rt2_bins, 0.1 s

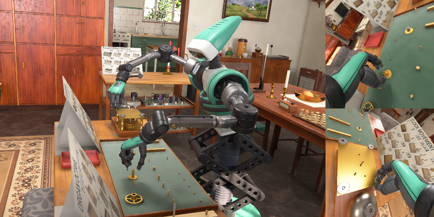R 589 -93 114, -1 -1 -100, 47 88 -1, 16, tips 14 30 124, 24 62 125, 6 62 125, -10 41 57, -21 40 52. L 528 504 64, 0 0 -100, -81 58 0, 30, tips 15 -24 124, 24 -69 125, 6 -69 125, -10 -40 66, -22 -39 60. Base. Camera 603 1579 595, -15 -95 -27, -99 13 8

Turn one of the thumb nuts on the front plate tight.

0 128 128 128 128 128 100 251 128 128 128 128 128 128 128 128 128 128 128 128 128 128 128 128 128 128 128 128 128 175 128 128 128 128 128 128 128 128 128 128 128 128 128 128 128 128 128 128
